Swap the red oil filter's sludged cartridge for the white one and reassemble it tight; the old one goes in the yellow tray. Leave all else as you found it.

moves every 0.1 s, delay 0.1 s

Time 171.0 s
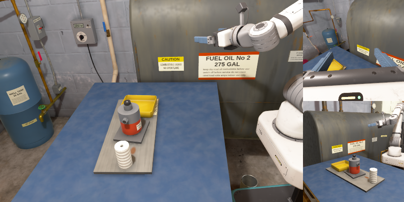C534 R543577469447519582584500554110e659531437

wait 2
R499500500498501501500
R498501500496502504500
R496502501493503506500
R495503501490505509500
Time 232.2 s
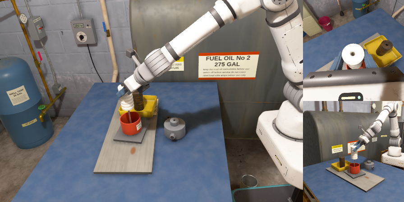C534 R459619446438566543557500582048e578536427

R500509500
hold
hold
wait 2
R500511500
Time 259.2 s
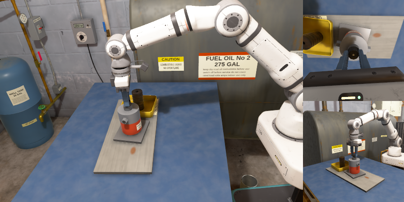C534 R462631445500600500492500400026e553554437

R501500500500556500500
R501500500500555500500
R501500500500555500500
R501500500500556500500
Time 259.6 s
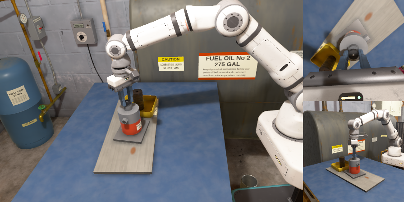C534 R462631445500600501421500439026e553554437

R501500500500556500500
R500500500500556500500
R500500500500556500500
R500500500500555500500
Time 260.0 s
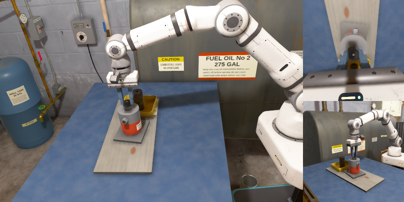C534 R462631445500600501402500517026e553554437

R500500500500555500500
R500500500500556500500
R500500500500556500500
R500500500500552500510
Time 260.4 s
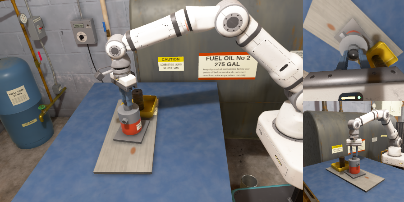C534 R462631445501600501446499584026e553554437

R500500500500533500500
hold
hold
hold
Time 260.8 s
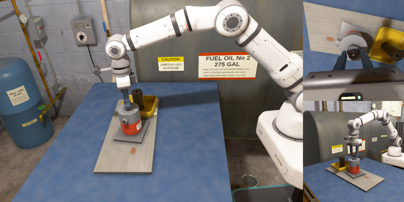C534 R462631445501600501483499598036e553554437

hold
R500499500500478500500
R500499500500455500500
R501500500500446500500
R501500500500446500500
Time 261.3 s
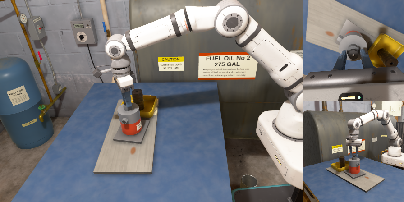C534 R462631445501600501452499588036e553554437

R500500500499446500500
R500500500499446500500
R500500500500446500500
R500499500500446500500
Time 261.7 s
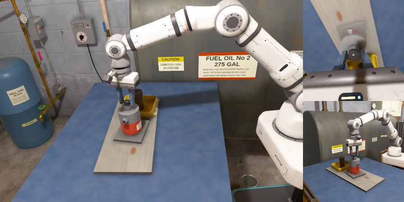C534 R462631445500600500401500517036e553554437

R500499500500446500500
R500500500500446500500
R501500500500446500500
R501500500500445500500
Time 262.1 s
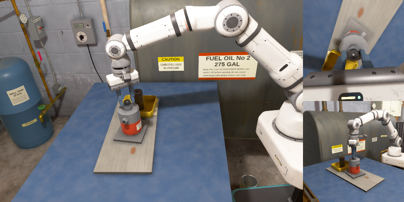C534 R462631445500600501414501449036e553554437

R500500500500445500500
R500500500500446500500
R500500500500446500500
R500499500500446500500
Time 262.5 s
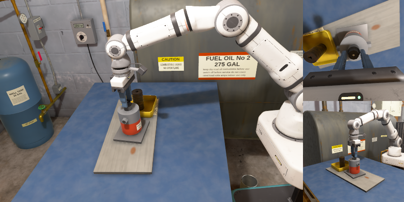C534 R462631445500600501478501402036e553554437

R500499500500446500500
R501500500500446500500
R501500500500446500500
R500499500500446500500
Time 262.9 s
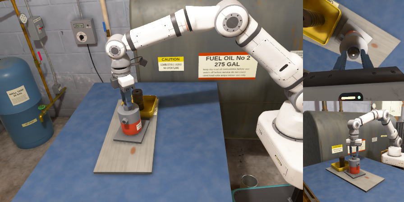C534 R462631445501600500563500423036e553554437

R500499500500446500500
R500500500500446500500
R500500500500445500500
R500500500500445501500
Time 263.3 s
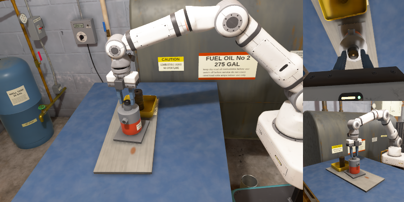C534 R462631445501600500598499482036e553554437

R500500500500446501500
R501499500500446500500
R500500500500446500500
R500500500500450500500
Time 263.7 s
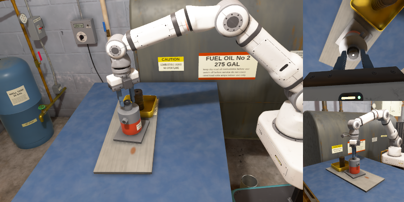C534 R462631445500600501574499567036e553554437

R500500500500468500500
hold
hold
R501499500500500500464
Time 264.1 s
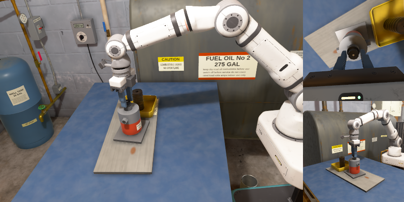C534 R462631445500600501544499590036e553554437

hold
hold
hold
R500500501
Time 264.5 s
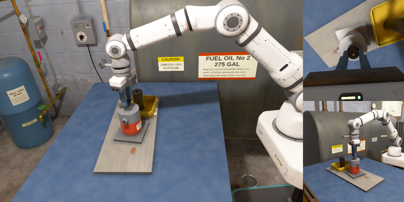C534 R462630445500600500544499590027e553554437

hold
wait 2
R500500501500523500500
R500500501500545500500
R500500501500554500500
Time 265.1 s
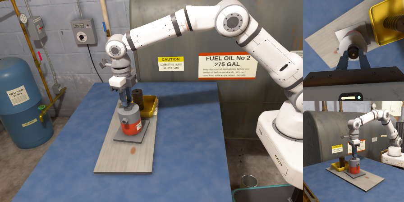C534 R462631445500600500563499578026e553554437

R500500501500555500500
R500500501500555500500
R500500501500555500500
R500500501500555500500
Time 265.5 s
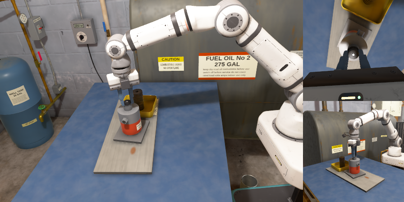C534 R462631444500600500598500519026e553554437

R501500501500555500500
R501500501500555500500
R501500501500555500500
R501500501500554500500
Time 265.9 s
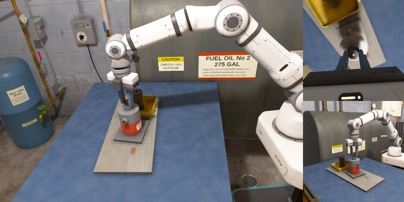C534 R462631444500600501582500442026e553554437

R501500501500554500500
R501500501500555500500
R501500500500555500500
R501500500500555500500
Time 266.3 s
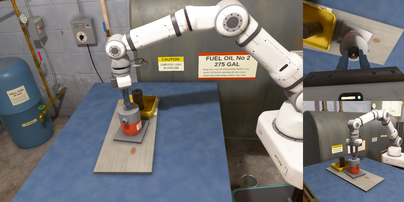C534 R462631445500600501515501401026e553554437

R501500500500555500500
R501500500500555500500
R501500500500555500500
R501500500500554500500
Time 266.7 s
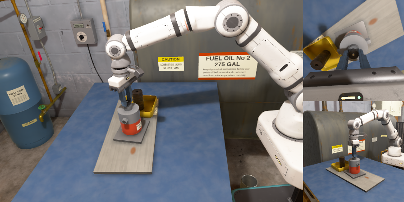C534 R462631445500600501439501421026e553554437

R501500500500554500500
R501500500500554500500
R501500500500554500500
R500500500500554500500
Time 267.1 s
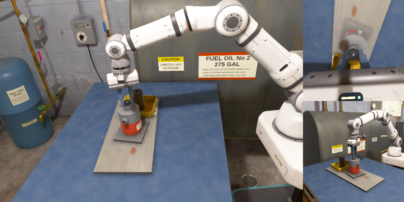C534 R462631445500600501401501490026e553554437

R500500500500555500500
R500500500500555500500
R500500500500554500500
R500500500500554500500
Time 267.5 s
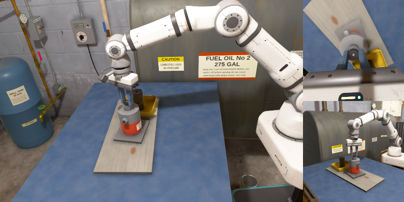C534 R462631445501600501424500565026e553554437

R500500500500551500510
R500500500500532500500
hold
hold
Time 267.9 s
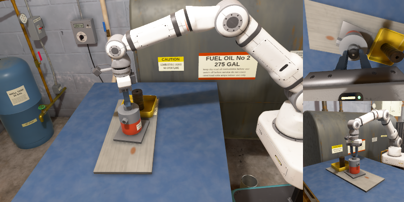C534 R462631445501600501481500598033e553554437

R500500500500500500500
hold
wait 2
R500500500500478500500
R500500500500456500500
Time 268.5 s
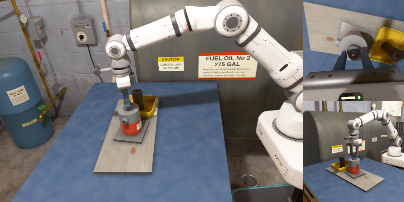C534 R462631445501600500479500598036e553554437

R501499500500447500500
R501499500500446500500
R500500500500446500500
R500500500500446500500
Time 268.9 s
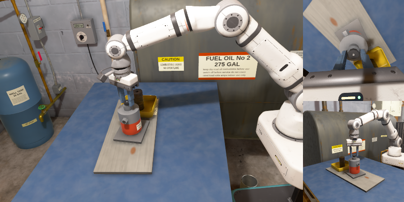C534 R462631445501600501416500555036e553554437

R500500500500446500500
R500499500500446500500
R500500500500446500500
R500500500500447500500
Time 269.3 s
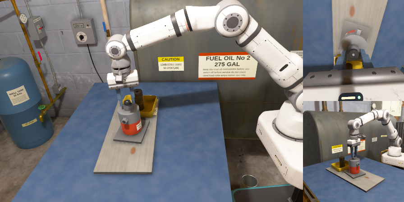C534 R462631445500600501403501478036e553554437

R501500500500447500500
R501499500500446500500
R500499500500446500500
R500500500500446500500
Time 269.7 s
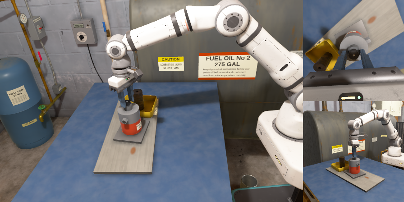C534 R462631445500600501448501414036e553554437

R500500500500446500500
R500500500500450500500
R500499500500469500500
R500500500500489500500
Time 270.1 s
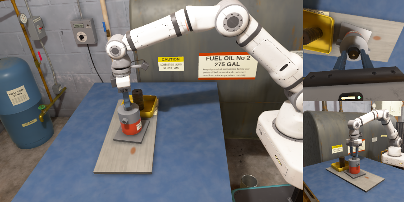C534 R462631445500600500519500402036e553554437

hold
R501500500500500500464
hold
hold
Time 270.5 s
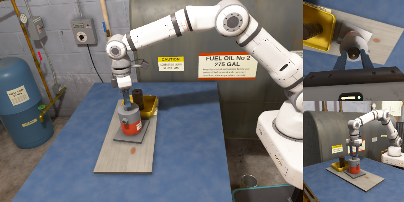C534 R462631445500600500524500403036e553554437

hold
hold
hold
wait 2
R500500500500521500500
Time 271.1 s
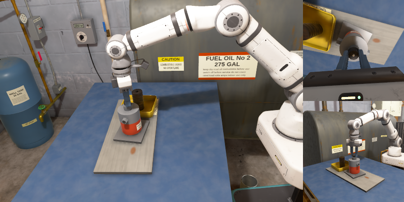C534 R462631445500600500523500403026e553554437

R500500500500543500500
R500500500500551500500
R500500500500551500500
R500500500500551500500
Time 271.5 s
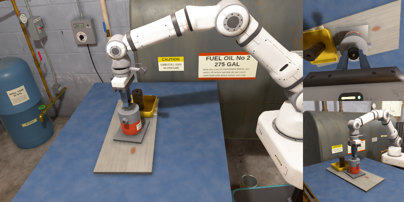C534 R462631445500600501465501406026e553554437

R500500501500551500500
R500500501500551500500
R500500501500551500500
R500500501500551500500
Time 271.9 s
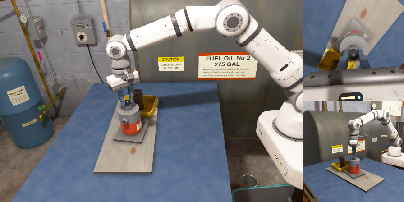C534 R462631444500600501406500465026e553554437

R500500501500550500500
R500500501500541500500
R501500501500532500500
R501500501500529500500
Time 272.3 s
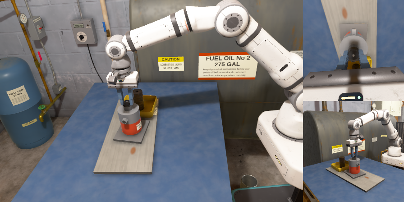C534 R462631444500600501402500520026e553554436

R501500501500529500500
R501500501500529500500
R501500501500527500500
R501500501500519500500
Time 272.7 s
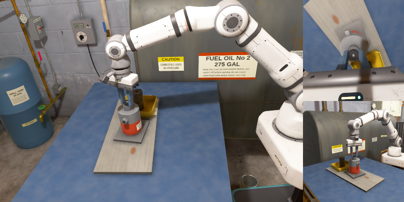C534 R462631444500600501417500556026e553554437

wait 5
R500500500
hold
hold
R500500500500510500500
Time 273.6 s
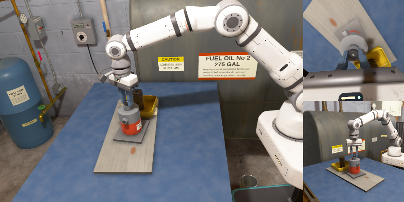C534 R462631445500600501423500564026e553554437

R500500500500519500500
R500500500500523500500
R500500500500521500500
R500500500500514500500
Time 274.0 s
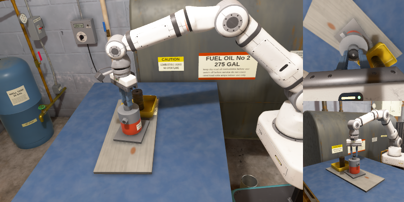C534 R462631445501600501438500578026e553554437

hold
R500500500500504500500
hold
R500500500500503500512
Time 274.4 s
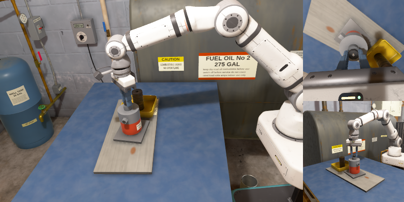C534 R462631445501600501446500584025e553554437

hold
hold
hold
R500498500500501500523
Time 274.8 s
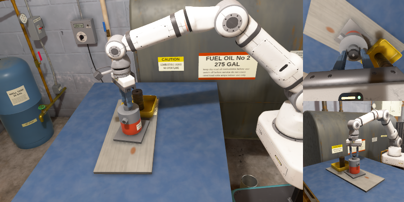C534 R462631445501600501447500585037e553554437

R500487500
R501475500500501501524
R505468500500500505500
R510469499501500510500
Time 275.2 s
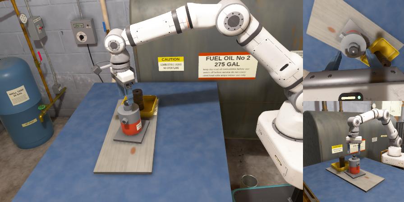C534 R462623445498600501448498585070e556551436

R514472499502500514500
R515475498502500516500
R514478498502500515500
R512481499502500513500
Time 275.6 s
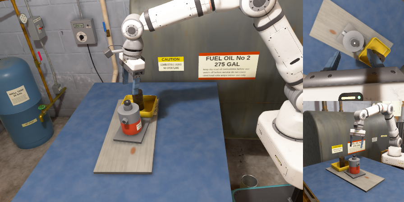C534 R467613444478598502449487585070e570541435

R509487499501500509500
R506492499500500506500
R502496500
hold
